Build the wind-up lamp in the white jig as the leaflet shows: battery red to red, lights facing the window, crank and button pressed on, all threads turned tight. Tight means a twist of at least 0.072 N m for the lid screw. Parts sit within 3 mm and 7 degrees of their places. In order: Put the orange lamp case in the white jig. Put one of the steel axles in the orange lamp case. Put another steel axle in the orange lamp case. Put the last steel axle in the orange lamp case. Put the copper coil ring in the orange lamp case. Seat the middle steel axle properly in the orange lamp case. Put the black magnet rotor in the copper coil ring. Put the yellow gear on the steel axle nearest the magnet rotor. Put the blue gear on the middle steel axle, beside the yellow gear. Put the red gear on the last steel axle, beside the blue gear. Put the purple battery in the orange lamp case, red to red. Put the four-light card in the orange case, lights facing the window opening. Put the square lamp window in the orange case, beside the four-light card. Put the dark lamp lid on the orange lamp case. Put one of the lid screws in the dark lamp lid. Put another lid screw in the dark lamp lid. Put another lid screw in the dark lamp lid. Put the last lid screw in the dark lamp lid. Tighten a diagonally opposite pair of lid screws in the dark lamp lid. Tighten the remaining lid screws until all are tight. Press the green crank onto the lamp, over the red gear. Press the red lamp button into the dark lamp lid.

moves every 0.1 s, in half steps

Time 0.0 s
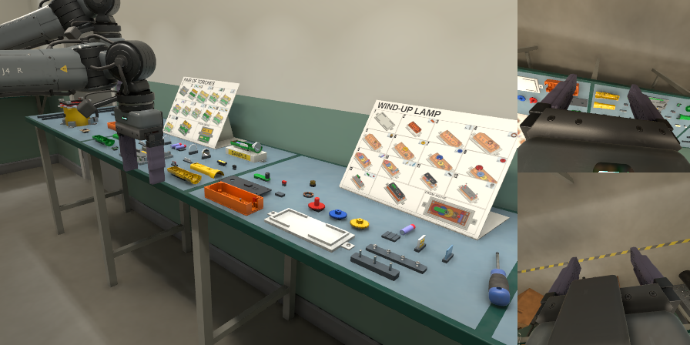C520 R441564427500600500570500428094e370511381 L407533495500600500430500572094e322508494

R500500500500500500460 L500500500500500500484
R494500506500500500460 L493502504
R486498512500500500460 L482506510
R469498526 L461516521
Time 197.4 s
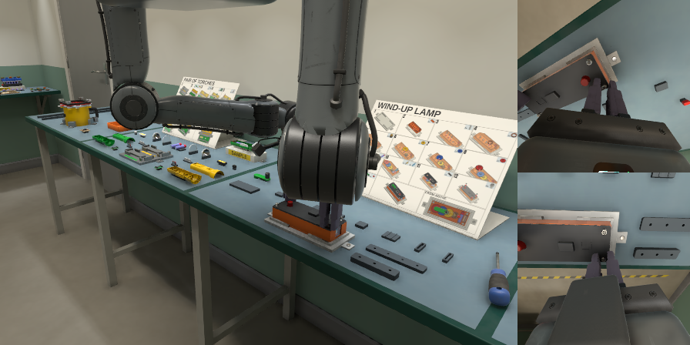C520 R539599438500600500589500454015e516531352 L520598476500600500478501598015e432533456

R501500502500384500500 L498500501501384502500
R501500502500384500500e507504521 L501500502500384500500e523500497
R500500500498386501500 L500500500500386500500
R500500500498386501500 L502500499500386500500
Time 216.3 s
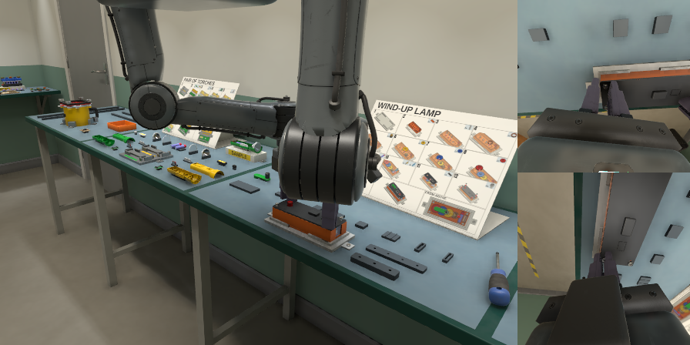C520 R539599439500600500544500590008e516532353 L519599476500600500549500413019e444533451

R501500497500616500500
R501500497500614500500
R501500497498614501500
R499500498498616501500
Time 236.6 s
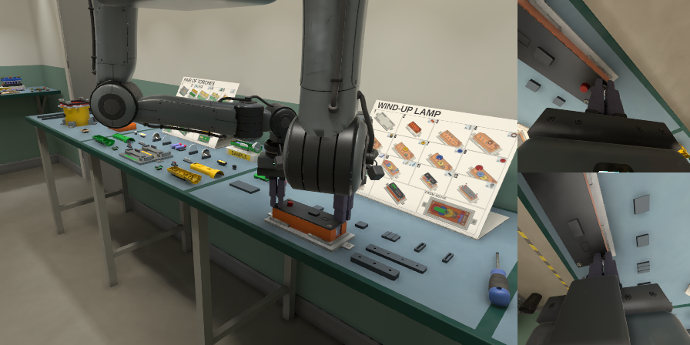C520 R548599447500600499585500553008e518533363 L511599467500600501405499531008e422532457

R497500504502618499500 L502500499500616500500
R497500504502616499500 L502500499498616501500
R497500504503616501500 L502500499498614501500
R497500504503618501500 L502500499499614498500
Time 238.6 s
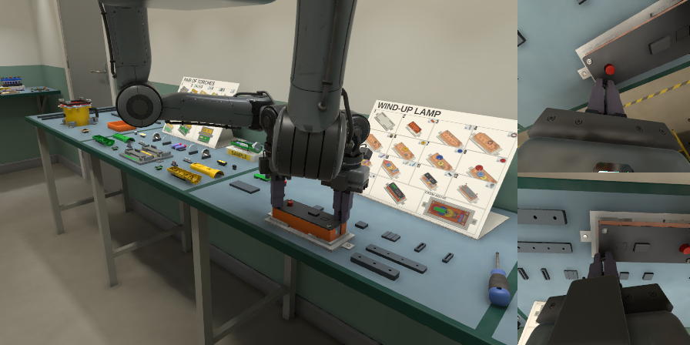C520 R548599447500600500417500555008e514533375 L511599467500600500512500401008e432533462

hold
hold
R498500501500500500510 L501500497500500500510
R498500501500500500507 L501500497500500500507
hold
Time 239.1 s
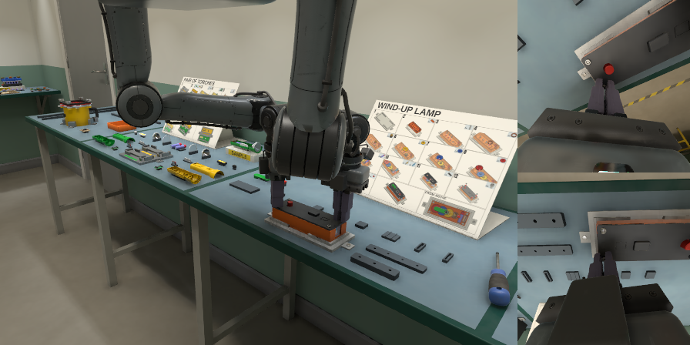C520 R548599447500600500420500560008e514533375 L511599467500600500507500400008e432533462

L502500499
hold
R500500500500498500500
R502500499500490500500 L500500500500492500500
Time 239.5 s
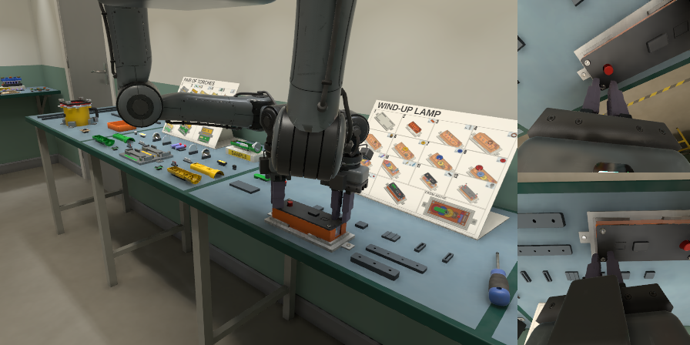C520 R547599447500600500419500559015e514533375 L511599467500600500508500400018e432533462

R502500499500450500500 L500500500500450500500
R500500500500406500500 L500500500500406500500
R499500498500386500500 L499500498500388500500
R499500498501384502500 L499500498500386500500
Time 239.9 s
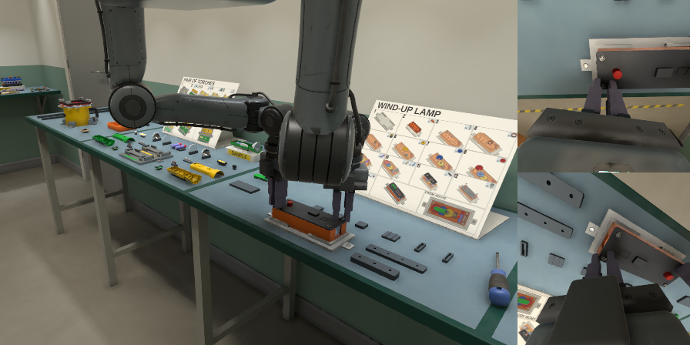C520 R548599447500600500401500514015e516533370 L511599467500600499553499415015e429533459

R500500500501386502500 L500500500502384499500
R500498500500386500500 L500500500502384499500
R500500500500386500500 L499500503500386500500
R500500500501384502500 L500500500500386500500
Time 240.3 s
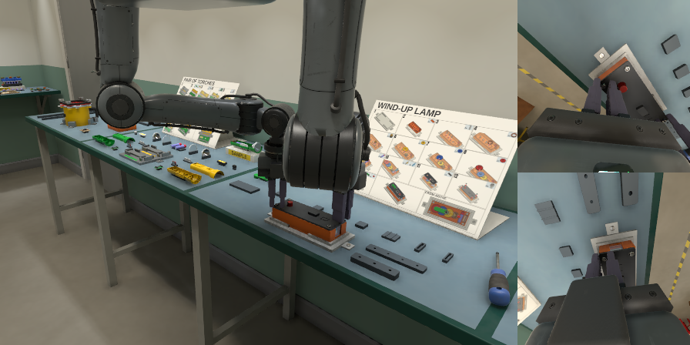C520 R548599447500600499436500424015e517533365 L511599467500600500600500500015e424532457

R500500500501384502500 L500498500500384500500
R500500500502386499500 L498500501500384500500
R500500500502386499500 L500500500500386500500
R500500500500386500500 L500500500501386502500
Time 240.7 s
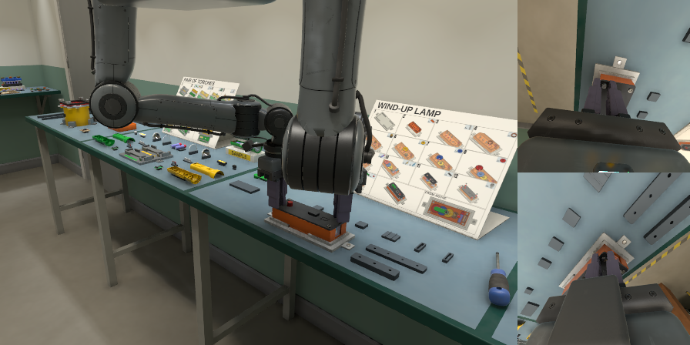C520 R547599447500600500519500402015e517533362 L511599467500600500562500578015e422532456

R500500500500384500500 L500500500501384502500
R500500500500384500500 L501500502500384500500
R500500500498386501500 L500500500500386500500
R500500500498386501500 L500500500500386500500
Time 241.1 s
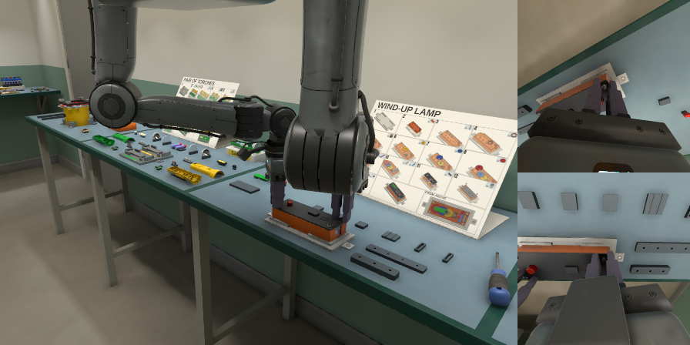C520 R548599447501600500589499454015e518533363 L511599467500600500478500598015e422532455

R501500502501384502500 L501500502500384500500
R501500502501384502500 L500500500501384502500
R500500500500384500500 L502500499501384502500
R500500500500384500500e522500520 L501500502500384500500e528502494
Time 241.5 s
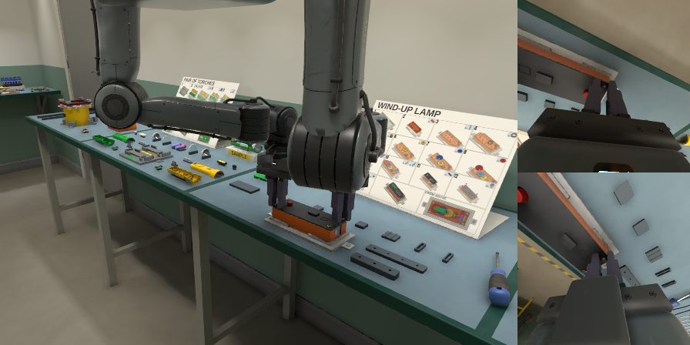C520 R548599447500600500591500541015e520533365 L511599467500600500410500543015e426533455

R500500500500386500500 L500500500500386500500
R500498500500386500500 L501500497500386500500
R498500501500384500500 L498500501501384502500
R500502500498384501500e514500513 L498500501501384502500e519500497
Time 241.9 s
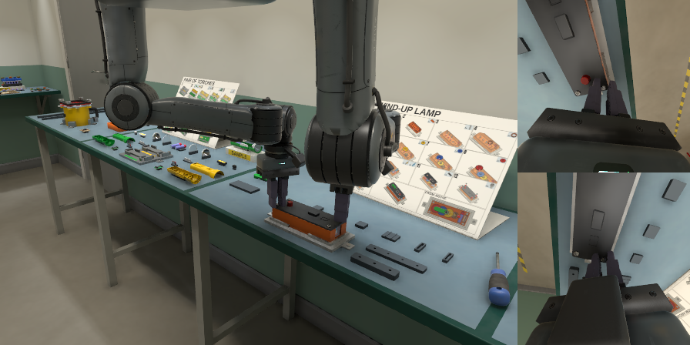C520 R547599447501600501525499597015e527533370 L511599467500600500410500457015e433533452

R502500499498386501500e497500506 L501500502500386500500e503500501
R495500498501386502500e497500504 L497502499500384500500e498500501
R498500501500384500500e500500500 L498502501500384500500e499500503
R503500501499384498500e497500499 L503500501500384500500e499500503
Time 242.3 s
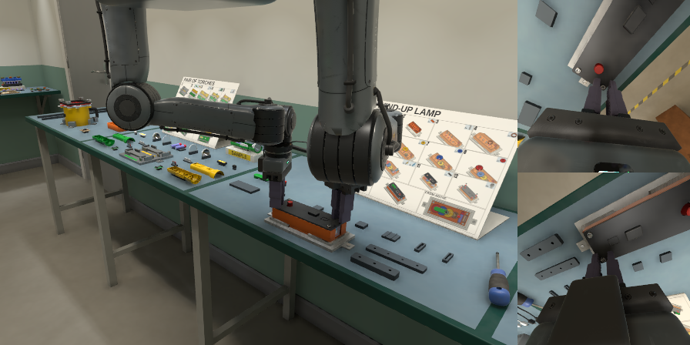C520 R548599447500600500441500580015e527533371 L511599467500600500477500403015e433533452

R500500500500384500500e500500500 L500500500500384500500e502500499
R500500500501392502485e500500500 L499500498500392500485e505498497
R502500499500434500500 L502500499500434500500
R500500500500478500500 L501500502500478500500
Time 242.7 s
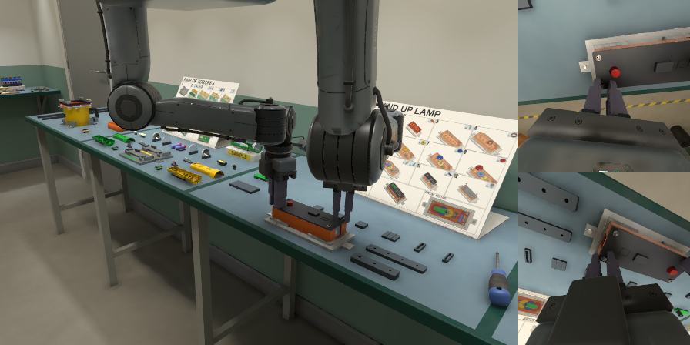C520 R548599447500600500402500520014e527533371 L511599467500600500548500412015e434533451

hold
L499500498
hold
R498500501500508500500 L499500498500508500500
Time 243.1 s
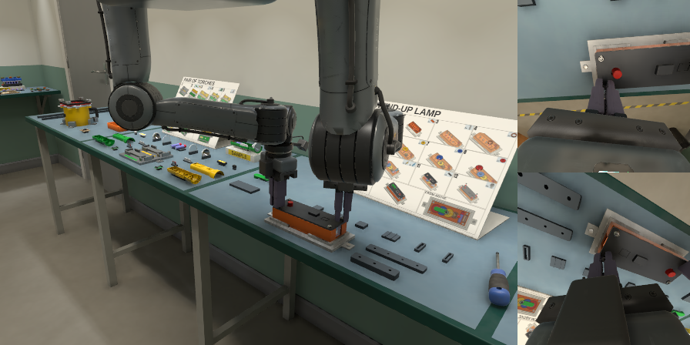C520 R548599447500600500402500519008e527533371 L511599467500600500549500413008e434533451

R498500501500550500500 L499500498500550500500
R498500501500594500500 L499500498500594500500
R497500499500614500500 L499500498500612500500
R497500499500616500500 L499500498500616500500
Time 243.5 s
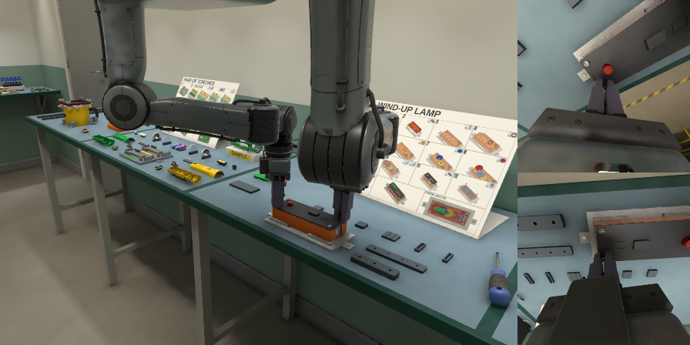C520 R548599447500600500429500571008e523533368 L511599467500600500492500400008e429533454

R497500499500616500500 L499500498498618501500
R498500501500618500500 L500500500498616501500
R498500501500618500500 L500500500500614500500
R498500501500618500500 L500500500499616498500
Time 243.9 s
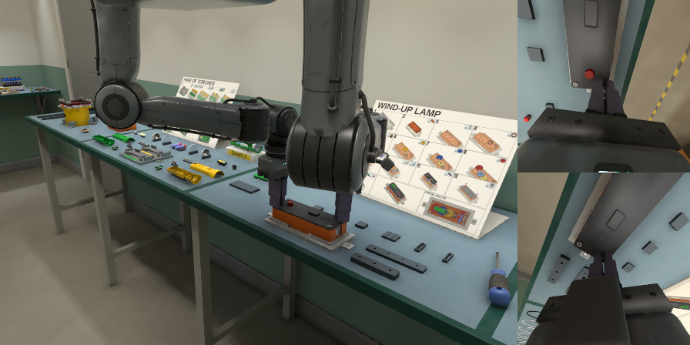C520 R548599447500600500511500599008e519533365 L511599467500600500417500445008e425533456

R496500502500618500500 L500500500499616498500
R496500502500618500500 L500500500500616500500
R496500502500618500500 L500500500500614500500
R496500502500618500500 L501500502500614500500
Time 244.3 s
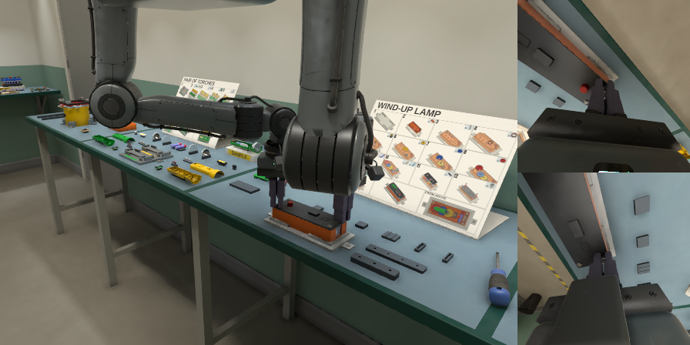C520 R548599447500600500584500553008e518533363 L511599467500600500405500531008e422532456

R498500501500618500500 L503500501500616500500
R498500501500618500500 L503500501500616500500
R499500503500618500500 L502500499500616500500
R499500503500616500500 L502500499500614500500
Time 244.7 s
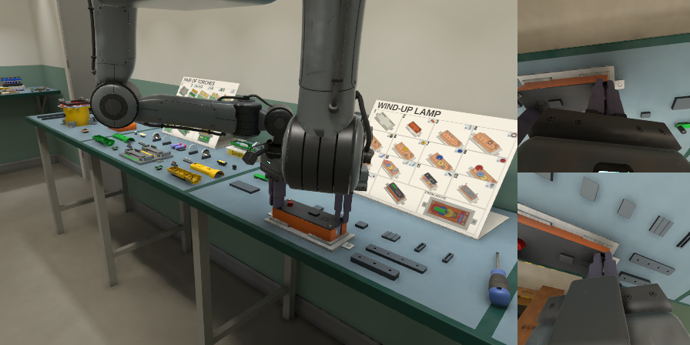C520 R548599447500600499595500467008e517533363 L511599467500600500465500594008e422532457

R499500503502616499500 L503500501500614500500
R499500503502618499500e496500522 L503500501500616500500
R499500503500618500500 L502500499500616500500e524502510
R499500503500618500500 L502500499500616500500
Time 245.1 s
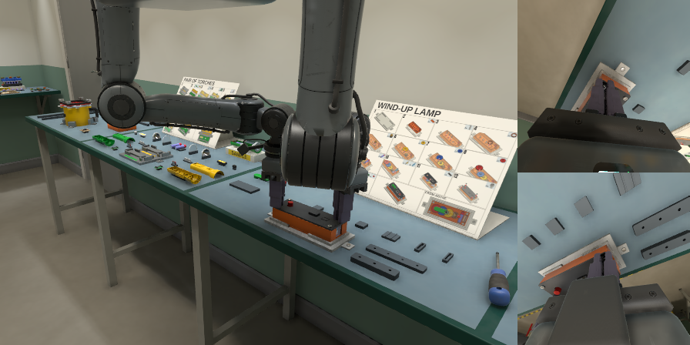C520 R548599447500600500544500410008e517533368 L511599467500600501541500591008e425533459

R499500503500618500500 L502500499500616500500
R499500503500618500500 L502500499498616501500
R498500501502618499500 L502500499498614501500
R498500501502618499500e486498521 L502500499499614498500e513498516
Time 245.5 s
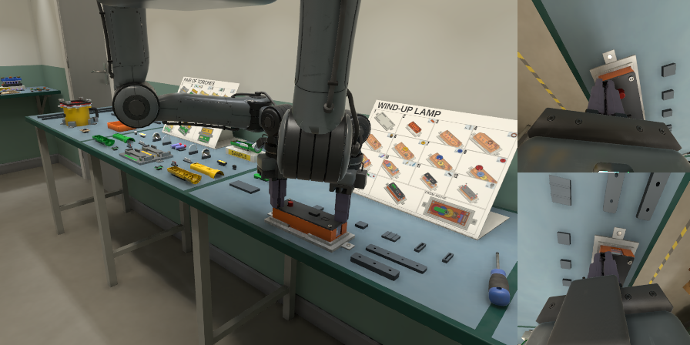C520 R548599447500600500448500415008e515533374 L511599467500600500599500514008e431533462

R498500501500618500500e496498505 L500500500499616498500e502498508
R500500500500616500500e499500498 L501500497500616500500e500500500
R500500500500616500500e498500501 L501500497500616500500e501500502
R498500501500616500500e498500501 L499500498500616500500e500500500
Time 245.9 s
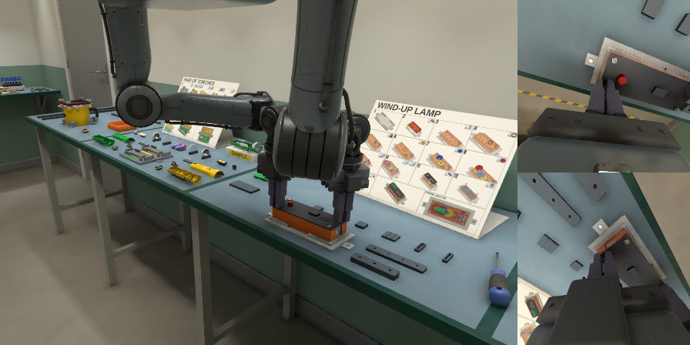C520 R548599447500600500403500477008e515533375 L511599467500600500580500440008e432533463

R498500501500616500500e499500498 L499500498500616500500e498500496
R497500499500608500500e498500501 L499500498500606500500e501500497
R497500499500566500500 L499500498500566500500
R498500501500522500500 L499500498498522501500
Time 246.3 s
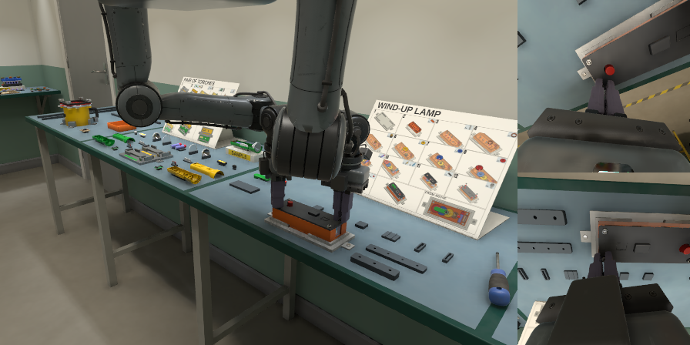C520 R548599447500600500418500557008e514533376 L511599467500600500509500400008e432533464

L500500500498504501500
hold
R498500501500500500510 L499500498500498500510
R498500501500500500507 L499500498500498500507
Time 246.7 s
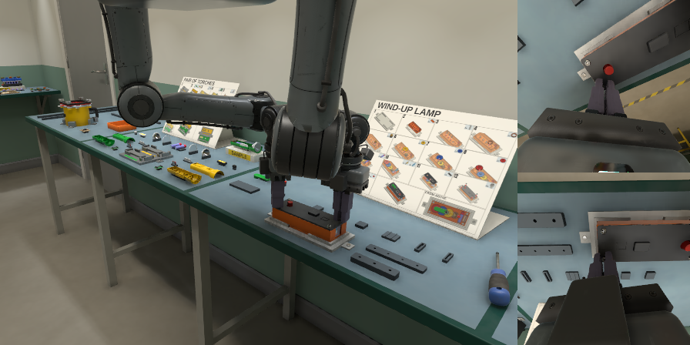C520 R548599447500600500419500559008e514533376 L511599467500600500507500400008e432533463

hold
hold
hold
L501500502
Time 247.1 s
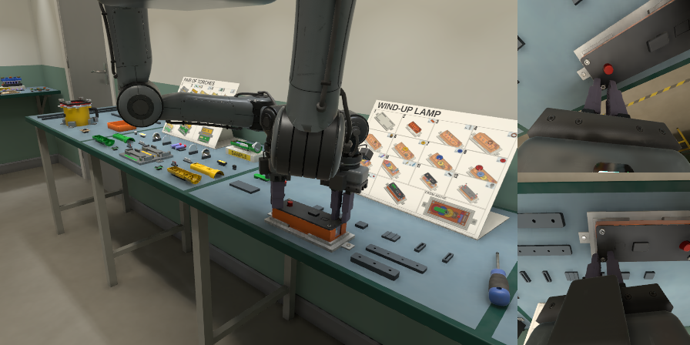C520 R547599447500600500419500559015e514533376 L511599467500600500508500400015e432533463

R502500499500492500500 L500500500500492500500
R502500499500450500500 L500500500500450500500
R500500500500406500500 L500500500500406500500
R499500498500388500500 L501500497500388500500
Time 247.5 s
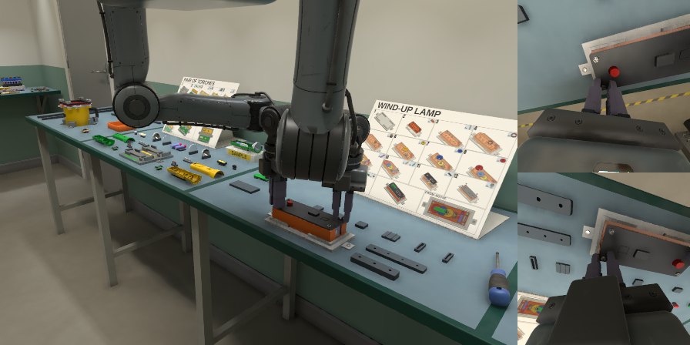C520 R548599447500600500403500525015e516533373 L511599467500600500544500410015e430533460

R499500498501384502500 L500500500500386500500
R500500500501384502500 L501498502502384499500
R500498500500384500500 L500500500502384499500
R500500500500386500500 L500500500502386499500
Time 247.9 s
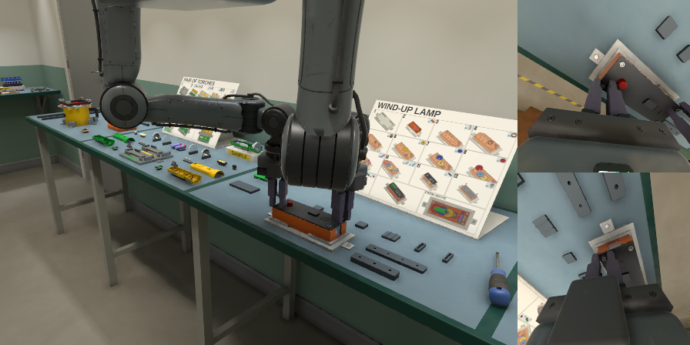C520 R547599447500600500414500449015e517533366 L511599467500600500595500468015e425533458

R500500500501386502500 L498500501500386500500
R498500501501384502500 L498498501500384500500
R500500500500384500500 L500500500500384500500
R502500499500386500500 L500500500500386500500
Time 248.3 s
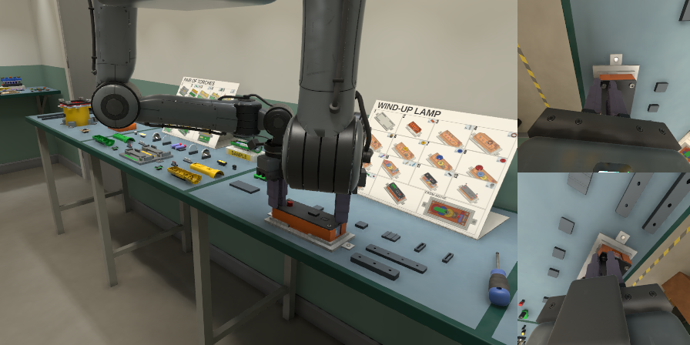C520 R547599447500600499497499400015e517533363 L511599467500600500578500563015e422532456

R500500500501386502500 L500500500500386500500
R500500500501384502500 L500500500500384500500
R500500500500384500500 L500500500501384502500
R500500500500384500500 L503500501501384502500
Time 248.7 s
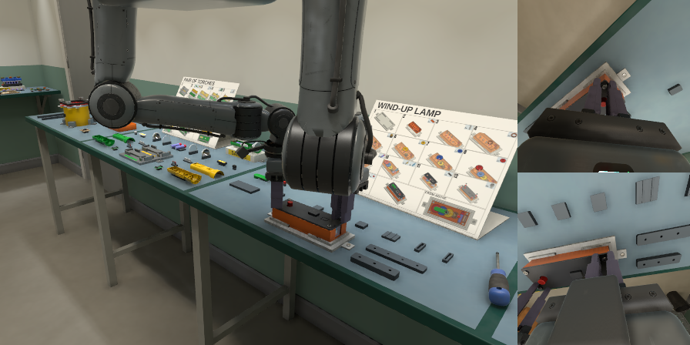C520 R547599447500600500569500427015e518533363 L511599467500600500511500599015e422532456

R501500502501384502500 L501500502502384499500
R498500501501386502500 L500500500500386500500
R500500500500386500500e516500516 L498500501500386500500
R502500499500384500500 L502500499500384500500e526502497
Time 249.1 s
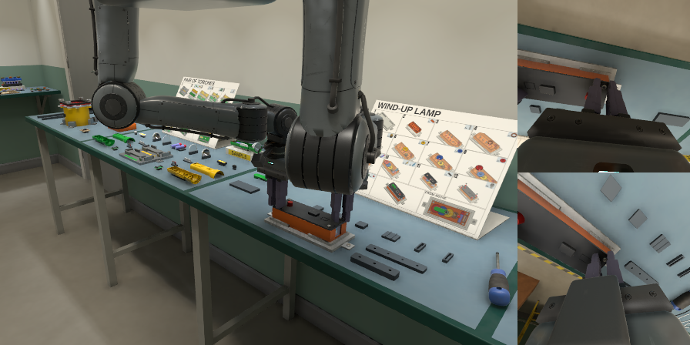C520 R547599447500600500600500508015e520533365 L511599467500600500430500571015e424533455

R503498501500384500500 L503500501500384500500
R500498500500386500500 L499500498500386500500
R498500501500386500500 L497500499501386502500
R500502500500384500500 L501500502501384502500
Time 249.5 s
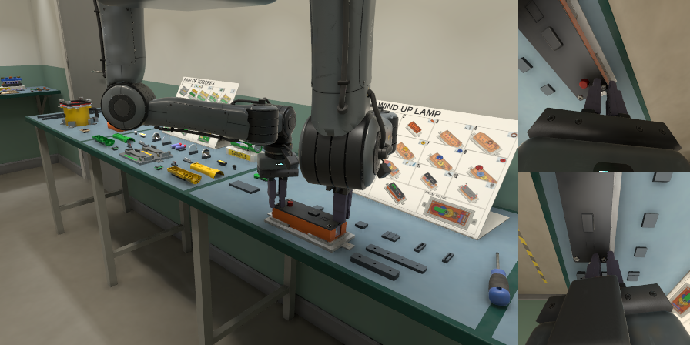C520 R547599447501600500546499589015e525533369 L511599467500600500402500478015e431533453

R502500499498384501500e517498514 L503498501500384500500e520498491
R500500500498386501500e499498507 L500500500500386500500e503498496
R494502501500386500500e499500503 L496502500500386500500e500500500
R498500501500384500500e500500500 L498502501500384500500e498500501
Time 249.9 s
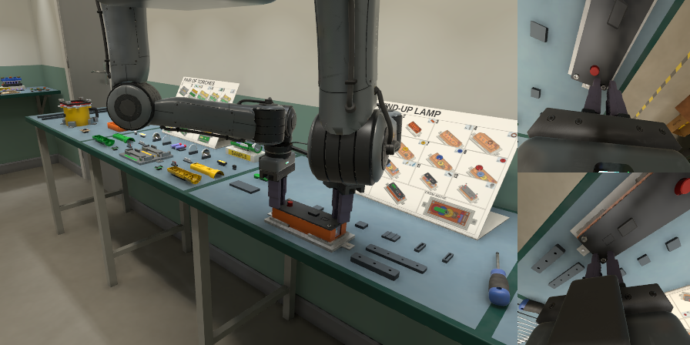C520 R547599447500600500460500592015e527533370 L511599467500600500455500410015e433533452

R503498501500384500500e496500500 L502500499500384500500e496500502
R500500500500384500500e500500500 L498500501500384500500e500500500
R499500498500392500485e500500500 L498500501500392500485e505500497
R502500499500434500500 L502500499500434500500
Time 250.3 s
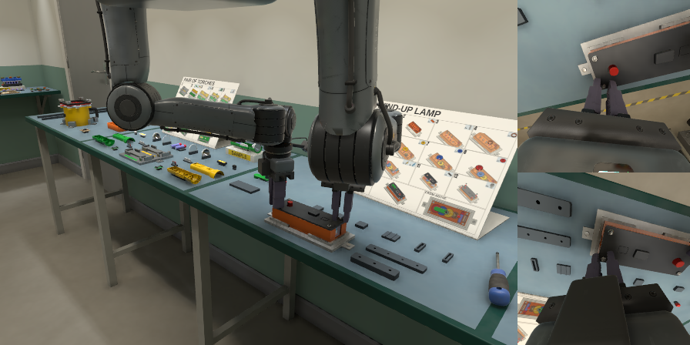C520 R547599447500600500404500529015e527533371 L511599467500600500540500408015e433533452

R500500500500478500500 L502500499500478500500
L500500500
R498500501
hold
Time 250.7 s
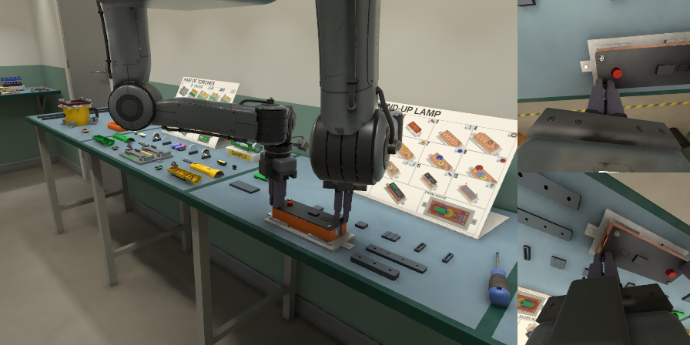C520 R548599447500600500402500519008e528533371 L511599467500600500549500413008e434533451

R500500500501508502500 L501500497500508500500
R498500501500550500500 L501500497500550500500
R498500501500594500500 L500500500498594501500
R496500502500612500500 L500500500498612501500
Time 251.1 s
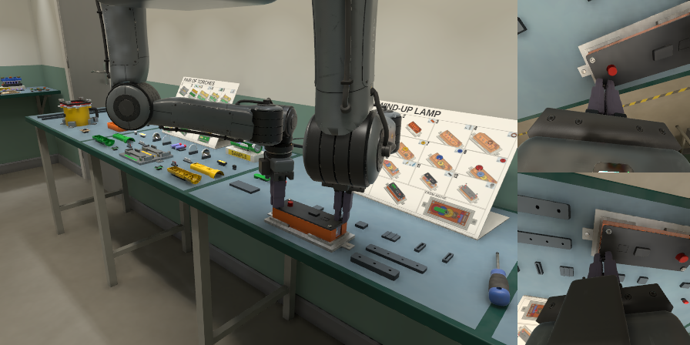C520 R548599447500600500415500553008e524533369 L511599467499600500513500401007e431533454

R498500501500616500500 L499500498499616498500
R498500501502618499500 L501500497499616498500
R497500499502618499500 L502500499499614498500
R496500500500618500500 L502500499500614500500
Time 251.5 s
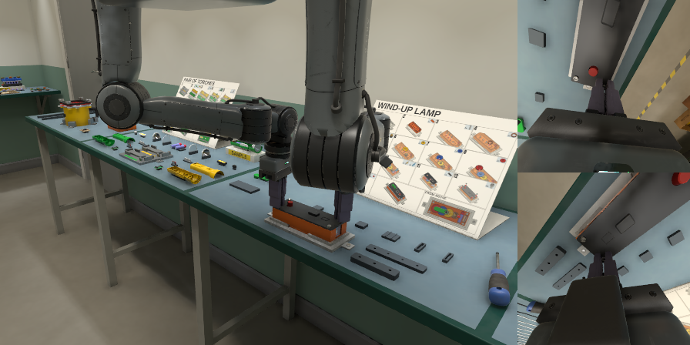C520 R548599447500600500478500597008e520533365 L511599467500600500439500421007e426533455

R496500502500618500500 L500500500500616500500
R496500502500616500500 L500500500497616499500
R496500502501616502500 L502500499497614499500
R496500502503618501500 L502500499500614500500
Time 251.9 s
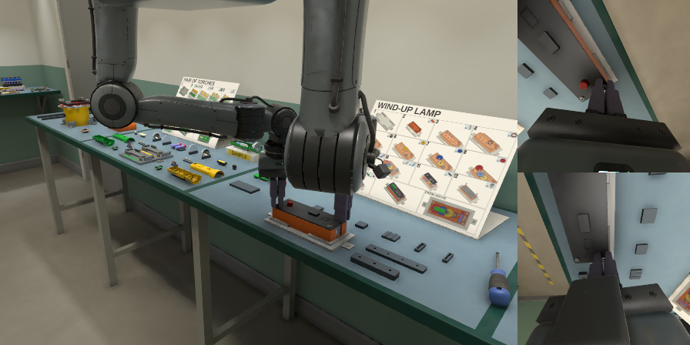C520 R548599447500600499570500571008e518533363 L511599467500600500400500509007e423532456

R496500502502618499500 L502500499500616500500
R496500502500616500500 L502500499500616500500
R497500504501618502500 L502500499499616498500
R497500504501618502500 L502500499499616498500
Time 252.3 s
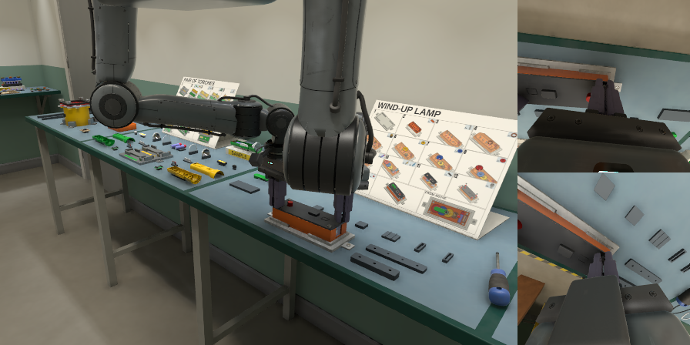C520 R548599447500600499599500489008e517533363 L511599467500600500445500583007e422532456

R499500503500616500500 L502500499500616500500
R499500503500618500500 L502500499500616500500
R499500503502618499500e495500525 L502500499500614500500e520502507
R499500503502616499500 L502500499500614500500
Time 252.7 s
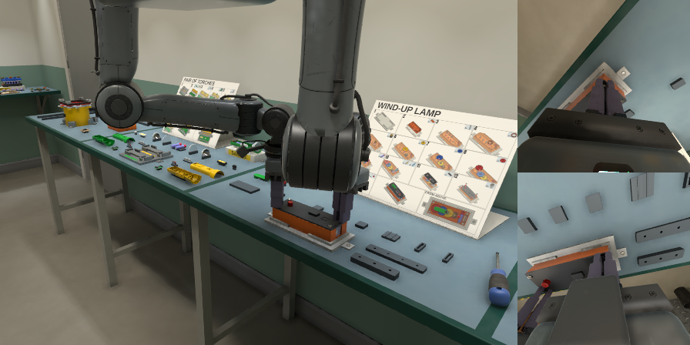C520 R548599447500600499563500422008e517533366 L511599467500600500520500598007e424533458

R499500503500618500500 L502500499500616500500
R501500502500618500500 L502500499500616500500
R501500502500618500500 L502500499500616500500
R499500503500618500500e487498530 L500500500498616501500
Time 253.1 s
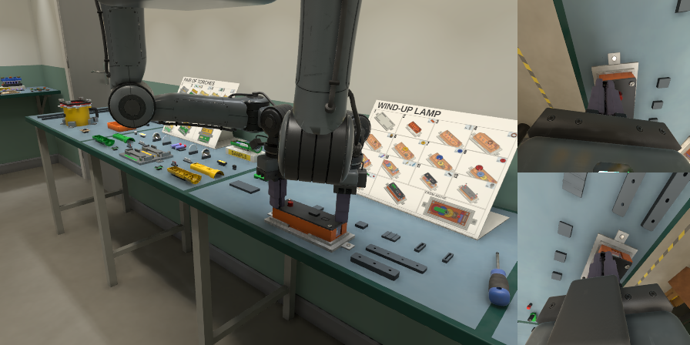C520 R548599447500600499468499405008e516533373 L511599467500600501593500536007e430533461

R498500501502618499500e487498518 L500500500498614501500e517500511
R500500500502618499500e492500507 L500500500500614500500e505500504
R500500500500616500500e499500503 L499500498500616500500e500500500
R502500499500616500500e501500502 L500500500500616500500e499500498
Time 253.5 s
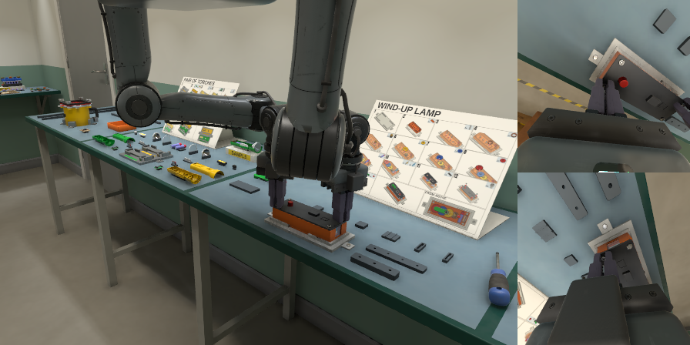C520 R547599447500600500406500466008e514533375 L511599467500600500586500450008e432533463

R500500500500618500500e499500498 L500500500500616500500e500500500
R500500500500618500500e499500498 L502500499500618500500e500500500
R499500498500608500500e498498501 L502500499500610500500e499500498
R497500499500568500500 L501500497497566499500
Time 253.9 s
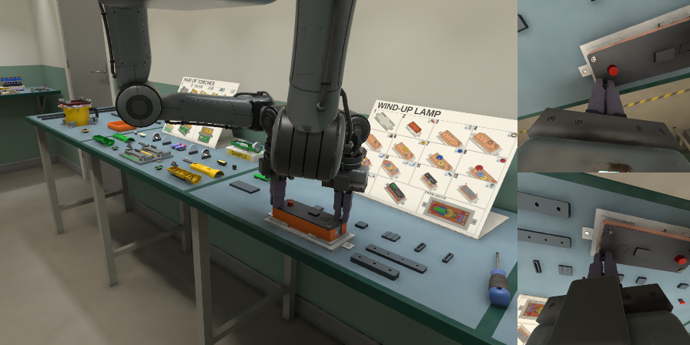C520 R548599447500600500409500542008e514533375 L511599467500600500527501404007e432533463

L499500498497522499500
L499500498500504500500
hold
hold
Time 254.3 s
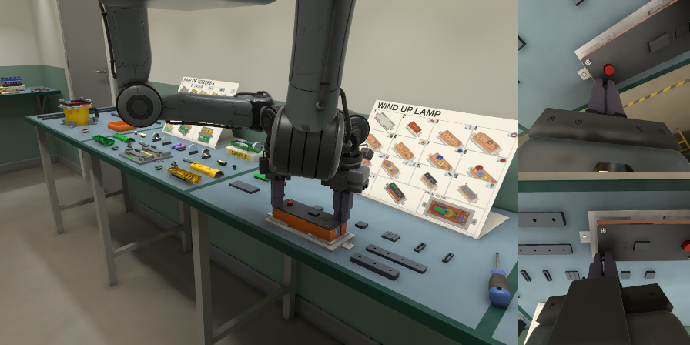C520 R548599447501600500419500559008e514533376 L511599467500600500508500400007e432533463

R497500499499500503510 L501500497500500500510
R497500499499500503508 L501500497500500500508
hold
hold
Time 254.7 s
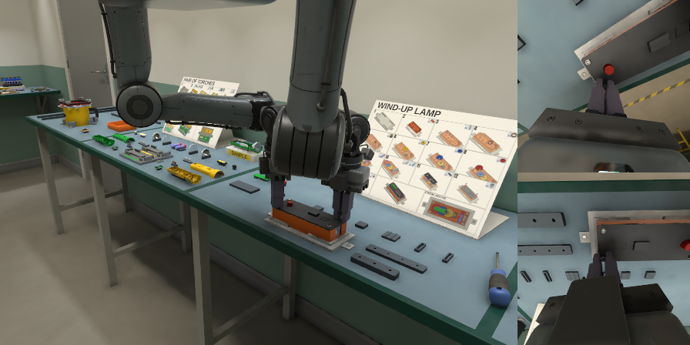C520 R548599447500600500419500559017e514533376 L511599467500600500508500400007e432533463

L500500500
hold
hold
hold
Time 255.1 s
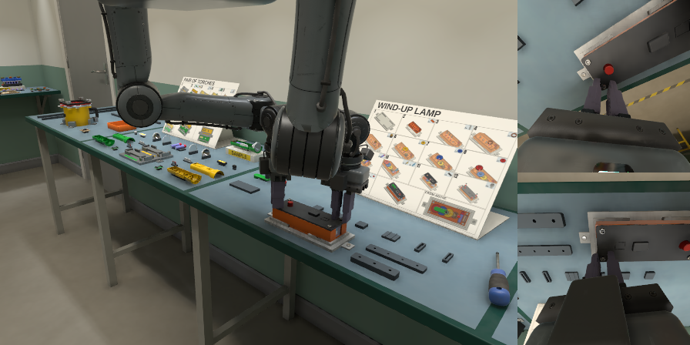C520 R547599447500600500419500559016e514533376 L511599467500600500508500400015e432533463

R500500500502454499500 L500502500500454500500
R500500500502406499500 L500502500500408500500
R501502497500392500500 L499500498500394500500
R500500500500400500484 L500500500500400500484
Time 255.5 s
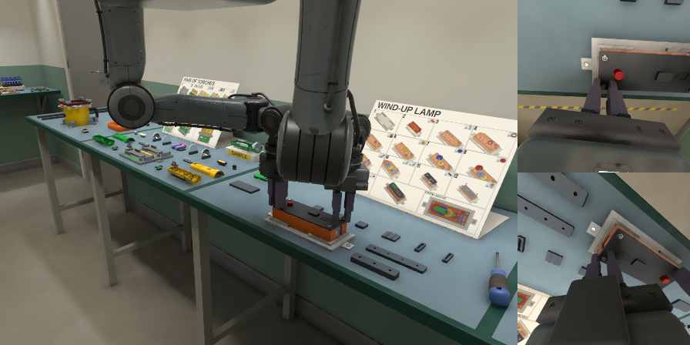C520 R548599447500600500400500497016e516533371 L511599467500600500567500426015e429533459

R498500501500438500500 L499500503502438499500
L498500501502480499500
L500500500500498500500
hold
